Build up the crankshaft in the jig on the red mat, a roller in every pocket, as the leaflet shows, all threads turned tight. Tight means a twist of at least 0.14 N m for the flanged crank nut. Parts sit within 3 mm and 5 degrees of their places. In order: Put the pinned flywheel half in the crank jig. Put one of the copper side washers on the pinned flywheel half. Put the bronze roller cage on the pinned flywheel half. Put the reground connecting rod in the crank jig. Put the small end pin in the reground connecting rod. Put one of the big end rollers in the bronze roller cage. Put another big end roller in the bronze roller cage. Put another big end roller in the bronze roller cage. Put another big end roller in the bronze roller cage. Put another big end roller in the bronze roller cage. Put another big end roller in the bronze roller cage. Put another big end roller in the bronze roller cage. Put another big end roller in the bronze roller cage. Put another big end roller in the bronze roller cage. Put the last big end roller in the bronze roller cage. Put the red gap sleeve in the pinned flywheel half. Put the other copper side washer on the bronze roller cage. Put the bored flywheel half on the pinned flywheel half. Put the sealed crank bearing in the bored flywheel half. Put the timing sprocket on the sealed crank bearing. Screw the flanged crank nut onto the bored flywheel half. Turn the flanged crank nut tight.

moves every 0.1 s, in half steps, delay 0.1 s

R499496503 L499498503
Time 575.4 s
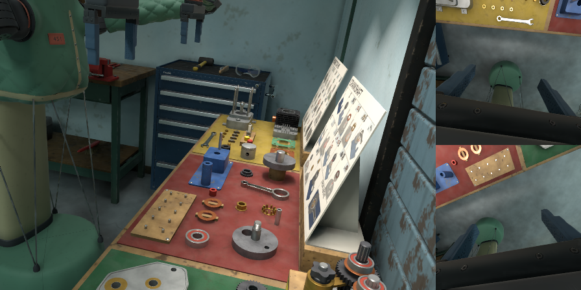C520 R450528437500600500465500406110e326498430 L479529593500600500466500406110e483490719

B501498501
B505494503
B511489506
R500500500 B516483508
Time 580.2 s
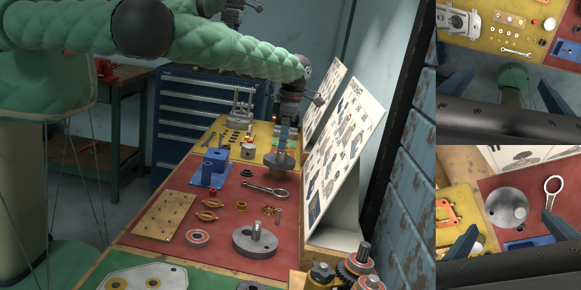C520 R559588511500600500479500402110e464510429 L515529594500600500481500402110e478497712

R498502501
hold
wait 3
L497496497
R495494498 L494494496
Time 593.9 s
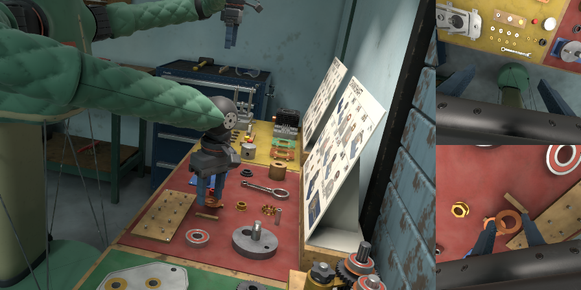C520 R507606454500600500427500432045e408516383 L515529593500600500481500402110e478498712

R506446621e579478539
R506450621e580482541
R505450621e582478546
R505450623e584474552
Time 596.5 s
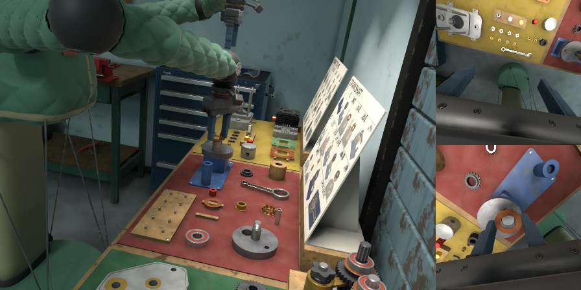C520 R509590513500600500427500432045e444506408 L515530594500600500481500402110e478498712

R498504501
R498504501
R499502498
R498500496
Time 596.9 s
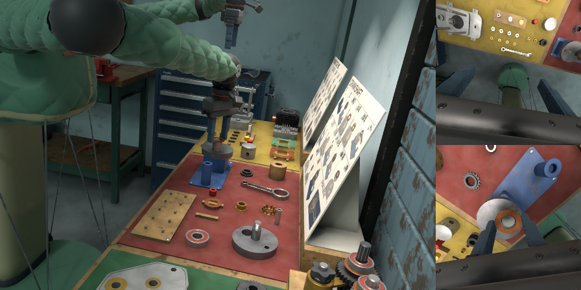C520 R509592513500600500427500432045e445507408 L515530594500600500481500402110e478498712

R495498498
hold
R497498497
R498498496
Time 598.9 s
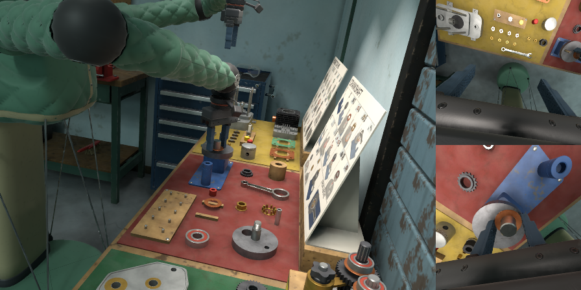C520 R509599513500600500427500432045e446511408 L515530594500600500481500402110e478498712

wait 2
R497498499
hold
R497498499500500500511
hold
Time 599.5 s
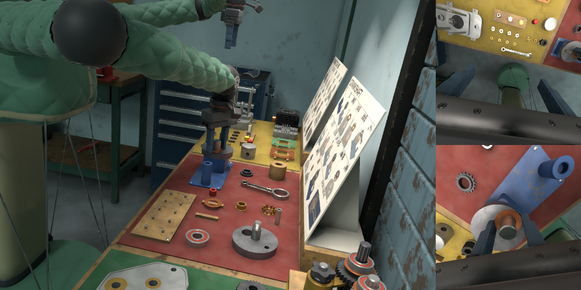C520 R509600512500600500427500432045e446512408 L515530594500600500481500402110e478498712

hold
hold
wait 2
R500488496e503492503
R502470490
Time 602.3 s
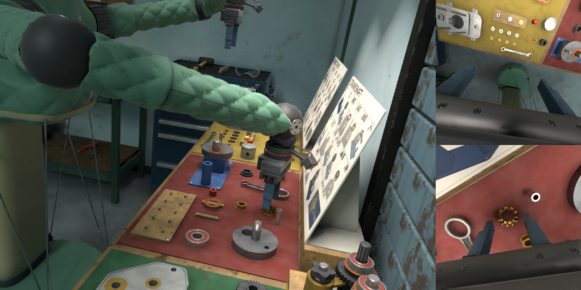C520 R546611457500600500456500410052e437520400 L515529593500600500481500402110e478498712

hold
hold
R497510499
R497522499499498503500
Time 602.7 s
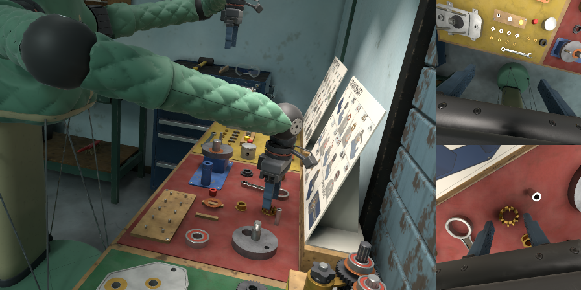C520 R546611457500600500456500410052e437520400 L515529593500600500481500402110e478498712

R497526499
R498520501500500500500
R498512501
R498502501500500500481
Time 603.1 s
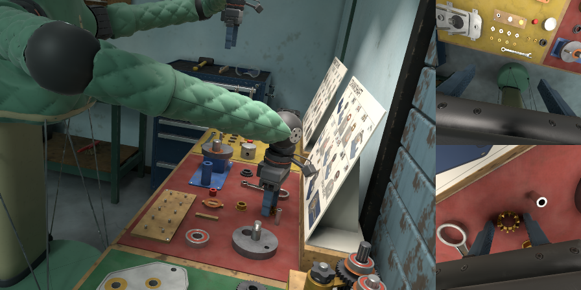C520 R546616457499600500457500410052e438522401 L515530593500600500481500402110e478498712

hold
hold
hold
hold
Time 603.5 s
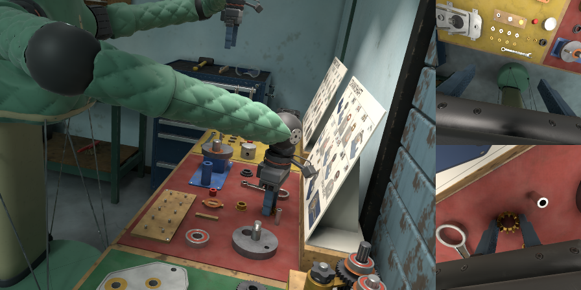C520 R546617457499600500457499410037e438523401 L515529593500600500481500402110e478498712

hold
R496494502499500498496
R491478510
R482458525e507484506
R467444550500502500500e507478506
R451442574e504476505
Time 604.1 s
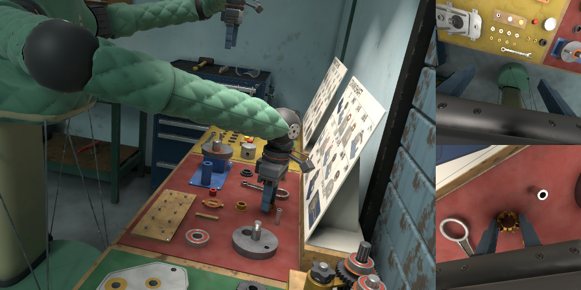C520 R544611460500600499457500410037e437518400 L515529593500600500481500402110e478497712

R441442589501504502500e508474508
R436442598
R438444597501504502500
R436448598500504500500
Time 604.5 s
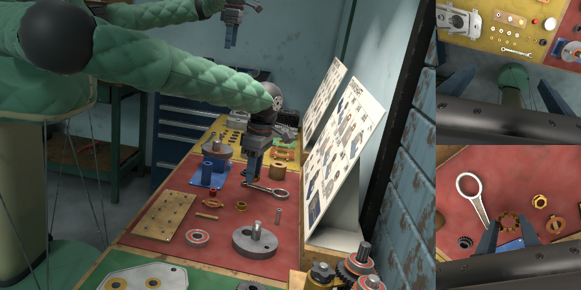C520 R532600479500600499454499411037e437512400 L515529593500600500481500402110e478497712

R436446598502506499500
R436450596e525474524
R443458586501504502500
R448464580
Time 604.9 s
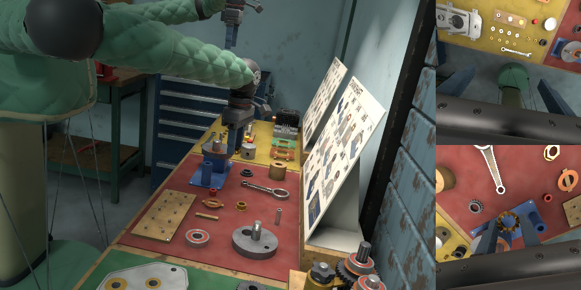C520 R519590498500600500452500413037e440506404 L515530593500600500481500402110e478497712

R454482567
R464494554
R477508533500502500500
R487516516
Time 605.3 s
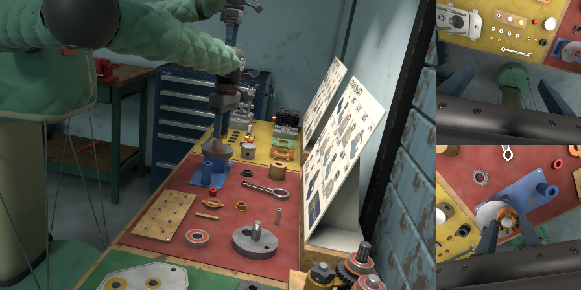C520 R510587511500600499451499413037e444505408 L515530594500600500481500402110e478497712

R492514506
R496504500502500499500
hold
hold
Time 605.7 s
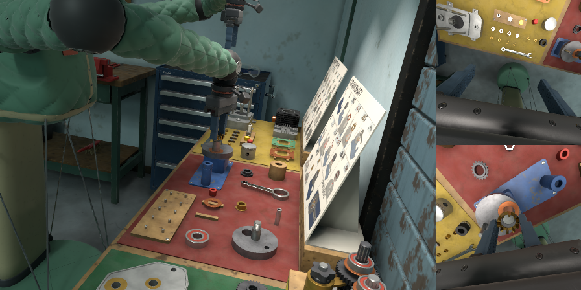C520 R509589513500600500450500414037e444506408 L515530593500600500481500402110e478497712

hold
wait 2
R498498496
hold
hold
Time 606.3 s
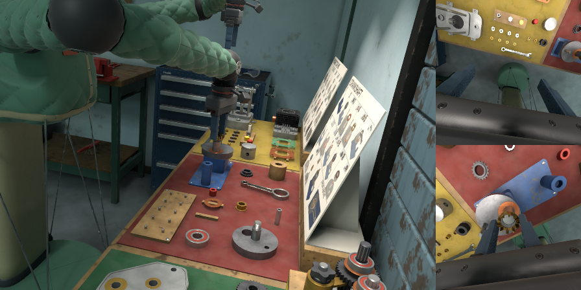C520 R509589513500600500450500414037e444506408 L515530594500600500481500402110e478497712

hold
hold
R497500499498500501500
R497504499497500503500
R497506499
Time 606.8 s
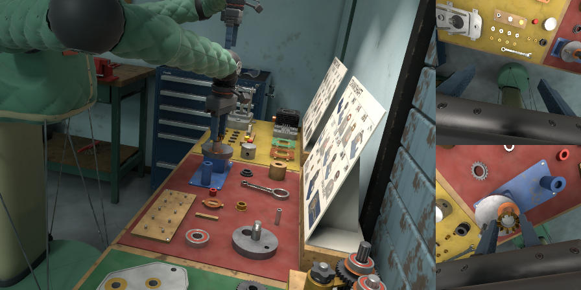C520 R509590512499600499450499414037e445506408 L515530594500600500481500402110e478497712

R497508499
R497508499
R497508499
R497506499
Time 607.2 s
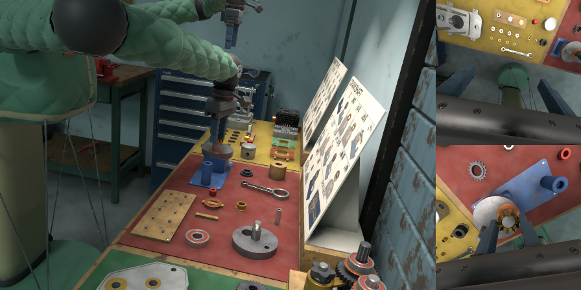C520 R509592512498600499450498414037e446507409 L515530594500600500481500402110e478497712

R497508499
R497508499
R497508499
R497508499
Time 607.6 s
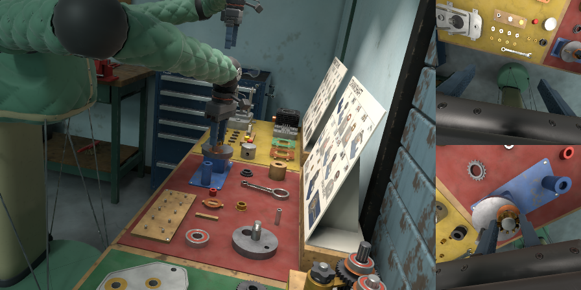C520 R509595513498600499450498414037e446509409 L515530594500600500481500402110e478497712

R497508497e506504504
R497508497
R497508499
R497508499
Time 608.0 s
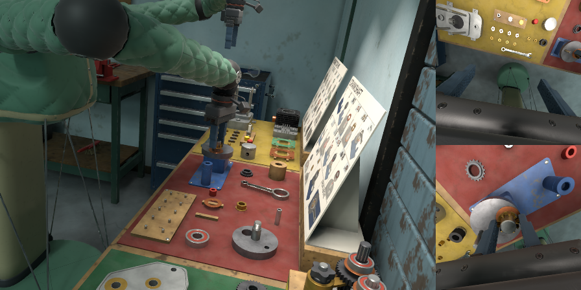C520 R509597512498600499450498414037e446509409 L515530594500600500481500402110e478497712

R497508499
R497508499
R497508499
hold
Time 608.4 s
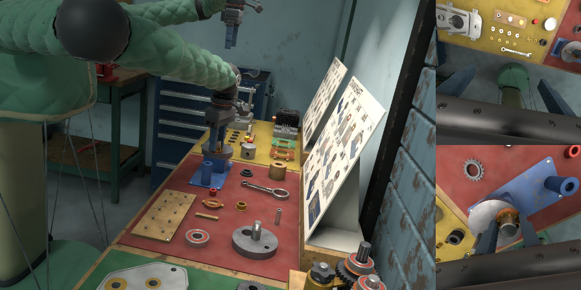C520 R509599512498600499450498414037e447510409 L515530594500600500481500402110e478497712

hold
hold
R497498499500500500511
hold
hold
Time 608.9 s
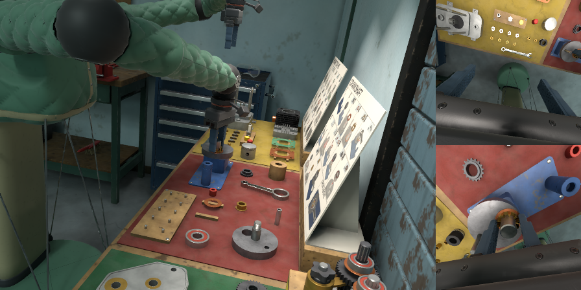C520 R509599512498600499450498414040e447510409 L515530594500600500481500402110e478497712

hold
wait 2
R499482498
R499458498
R506442493502514499500
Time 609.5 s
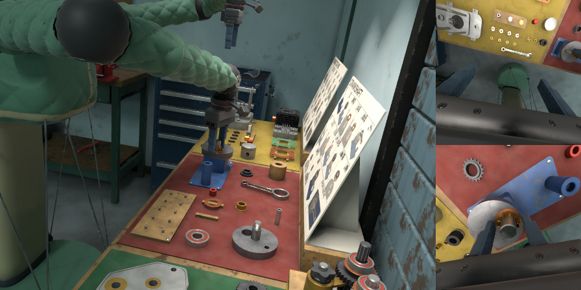C520 R510597512498600499450498414048e446509409 L515530594500600500481500402110e478497712

R515442483502540499500
R526458474500564500500e499482503
R535478470500576500500
R539496469499580498492
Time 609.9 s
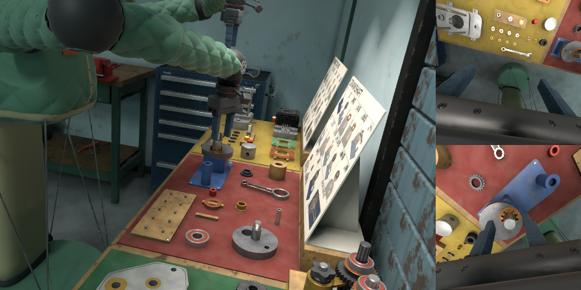C520 R513588510498600500430498429048e444505408 L515529594500600500481500402110e478497712

R538508467499582498500
R535512468500584500500e509510507
R532516472500584500500e509506507
R531516474499584498500
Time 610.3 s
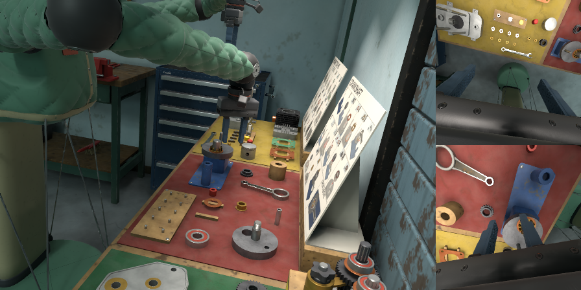C520 R521589503498600500402498480040e444505407 L515530594500600500481500402110e478497712

R529518475499584498500
R531520474499584498500
R528520473499582498500e512516508
R528520473499582498500e513510510
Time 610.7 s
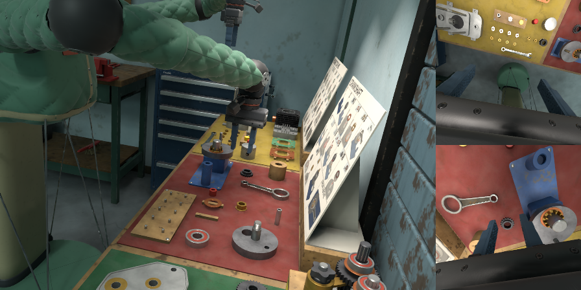C520 R529594498499600501412499547040e445507408 L515529594500600500481500402110e478497712

R529518475500582500500e516512513
R531520474500584500500e519514516
R532522472499586498500
R532524472499586498500
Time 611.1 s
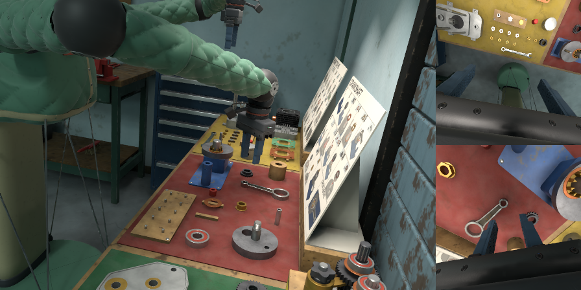C520 R536599493499600501453499588040e446508409 L515530594500600500481500402110e478497712

R532526472500586500500
R532528472500584500500e524516521
R532532472497580499500e524520521
R527528476497566499500e524520521
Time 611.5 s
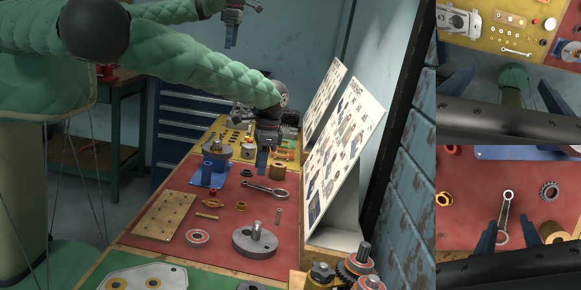C520 R543605487500600501512499599040e449511411 L515530593500600500481500402110e478497712

R517526482500544500500
R509516490500524500500
R502508495499510498500
hold
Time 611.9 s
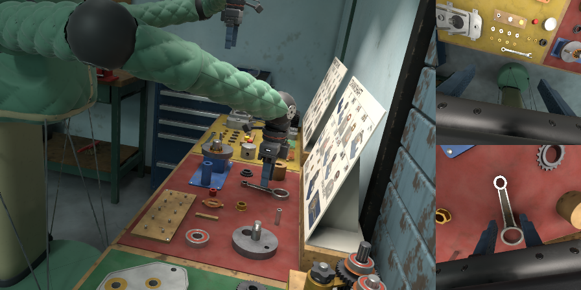C520 R547610484500600500540500592040e450513412 L515530593500600500481500402110e478497712

hold
hold
R497512499501500502500
R499524498
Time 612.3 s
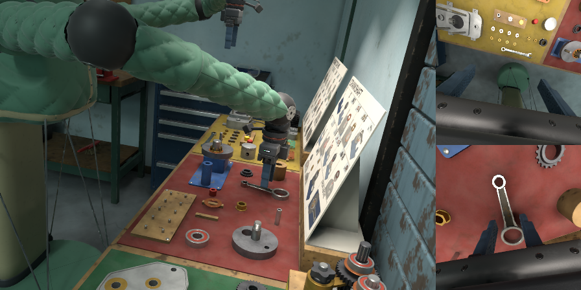C520 R547610484500600500540500592040e450513412 L515529594500600500481500402110e478497712

R499530498
R499520498
R497512499
R497502499500498500477
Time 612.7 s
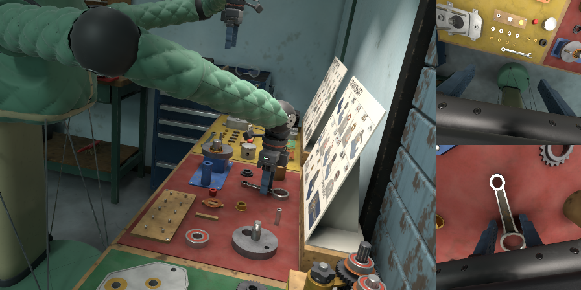C520 R547616484499600500540500592040e451516413 L515530593500600500481500402110e478497712

hold
hold
R498498501
hold
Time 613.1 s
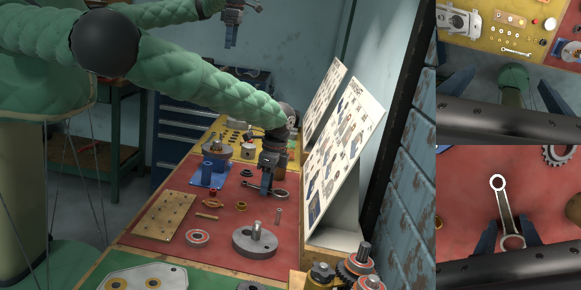C520 R547616484499600500539500592040e451516413 L515529594500600500481500402110e478497712

hold
hold
hold
R497492499500500500495
R494472500500496500500
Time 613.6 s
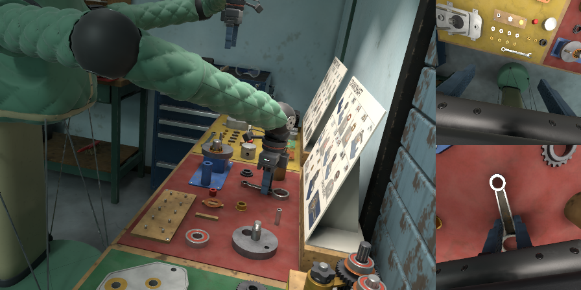C520 R547616484499600500539500592020e451516413 L515530594500600500481500402110e478497712

R486446503499486498500
R470428512499460498500
R456424518500436500500e485470489
R445434523501422502500e485476489
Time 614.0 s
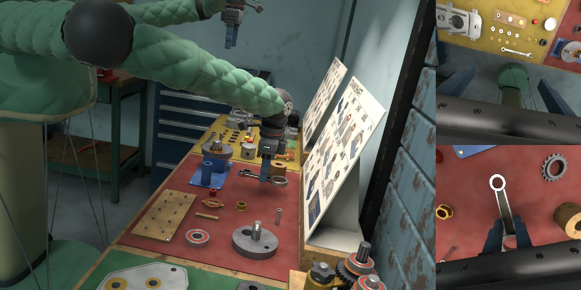C520 R543606486500600500520500598020e449512411 L515530593500600500481500402110e478497712

R442444526501418502500e484486487
R438452528501414502500e487490490
R438458528501416502500e487488490
R438464528500416500500e487492490
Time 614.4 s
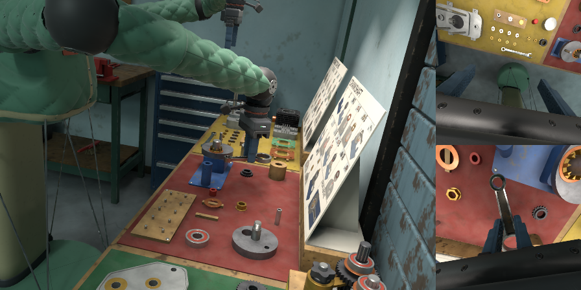C520 R529594492500600500455500589020e442505406 L515530593500600500481500402110e478497712

R436462529500416500500e487494490
R430464531501416502500e487496490
R429466533501418502500e491492495
R434480529501430502500e493498494
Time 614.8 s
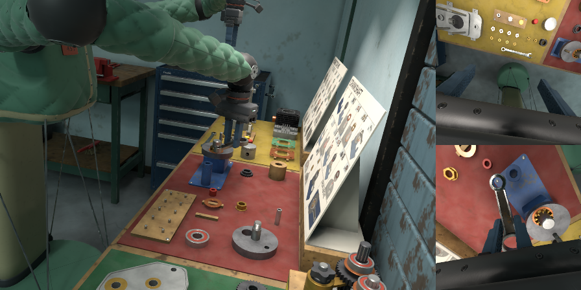C520 R516588498500600499412500548020e438502403 L515530593500600500481500402110e478497712

R443492525500446500500e496502495
R459508517500466500500
R478516509500484500500
R490512502501494502500
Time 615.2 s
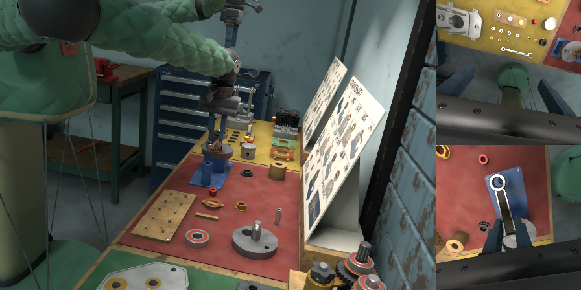C520 R508588502500600499403500522020e437502402 L515530594500600500481500402110e478498712

hold
hold
hold
hold
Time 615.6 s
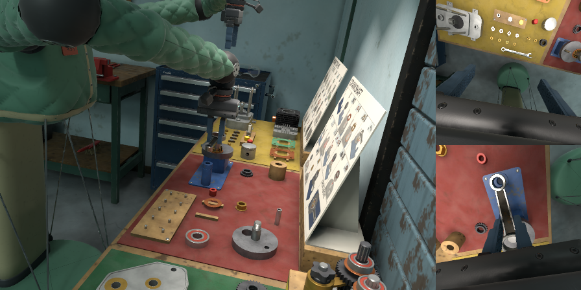C520 R507589502499600499402500521020e437503402 L515530593500600500481500402110e478497712

hold
R498500501
R498504501
R498506501
R498506501
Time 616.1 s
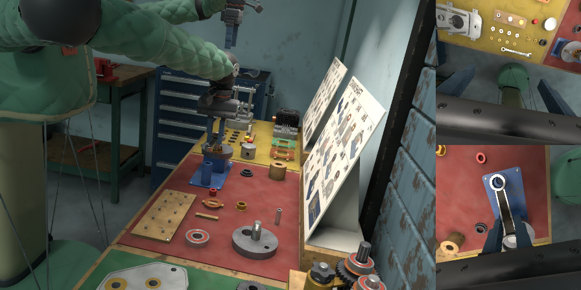C520 R507590502499600499402500521020e437504402 L515530593500600500481500402110e478497712

R498508501
R497508499
R497508499
R497506499
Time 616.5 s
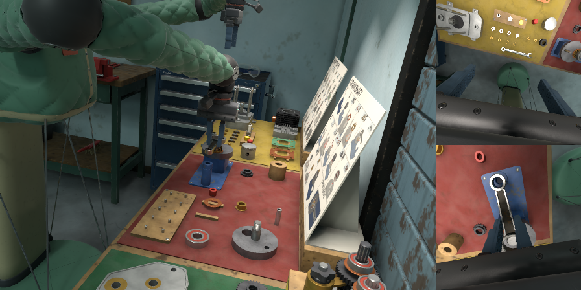C520 R507592502499600499402499521020e437505402 L515530593500600500481500402110e478497712

R497508499
R497506499
R497506499
R497506499
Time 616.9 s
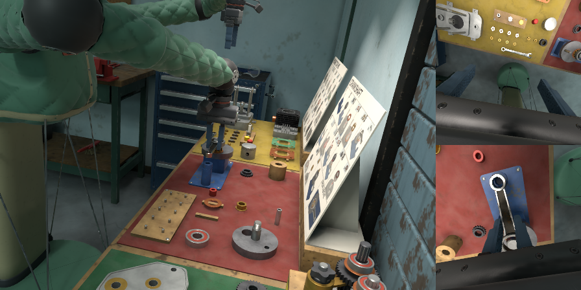C520 R507595502499600499402500521020e438506402 L515530593500600500481500402110e478497712

R497508499
R498508501
R498508501
R497508499
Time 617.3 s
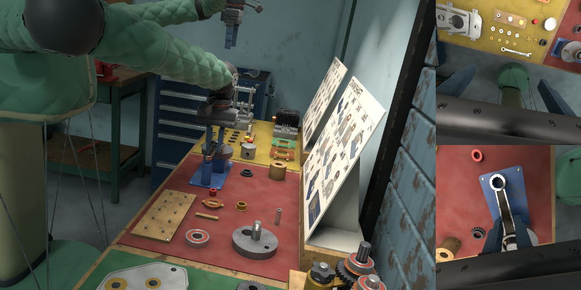C520 R507597502499600499402499521020e438507402 L515530593500600500481500402110e478497712

R497506499
R497506499
hold
hold
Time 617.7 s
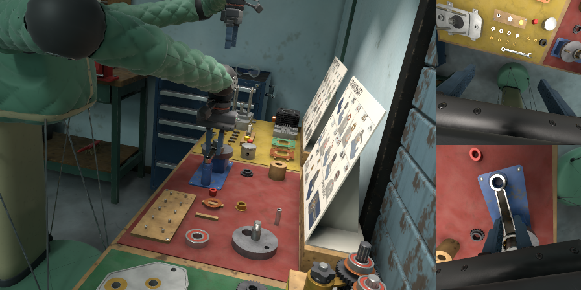C520 R507599502499600499402500521020e438508402 L515530593500600500481500402110e478497712

hold
R497498499500500500511
hold
hold
